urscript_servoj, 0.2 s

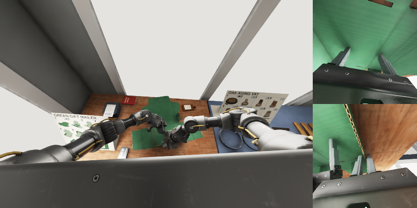R joints 44 28 -102 104 -38 -31 45, 283 -63 64, -6 42 -91, -99 -12 0, 12. L joints 35 1 -74 60 -42 -31 30, 413 -87 18, 5 -42 -91, 99 12 0, 84. Torso joints 945. Base. Camera 117 -2 848, 54 -3 -84, -5 -100 0
servoj([0.7632, 0.4956, -1.7739, 1.8121, -0.6551, -0.5454, 0.7797]) # right
rq_move(227) # right
servoj([0.6051, 0.0174, -1.2963, 1.0425, -0.7344, -0.5423, 0.5283]) # left
rq_move(60) # left
set_torso([0.945])
set_base([0.000, 0.000, 0.0000])

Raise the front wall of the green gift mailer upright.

servoj([0.7616, 0.4939, -1.7730, 1.7991, -0.6489, -0.5398, 0.7725]) # right
rq_move(255) # right
servoj([0.6018, 0.0080, -1.3050, 1.0134, -0.7192, -0.5308, 0.5124]) # left
rq_move(58) # left
set_base([0.000, 0.000, 0.0001])
